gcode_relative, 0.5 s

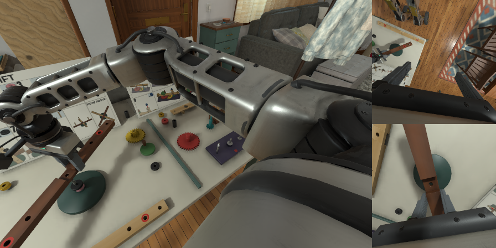R 495 -2 108, -1 0 -100, 84 54 -1, 31. L 340 406 546, 0 0 -100, 0 100 0, 110. Base. Head -45 44. Camera 98 -58 500, 51 -51 -69, -71 -71 0

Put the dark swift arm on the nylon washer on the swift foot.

T1 G91 G1 X-0.1 Y0.0 Z-11.9 A0.0 B0.0 C0.0 S21.4
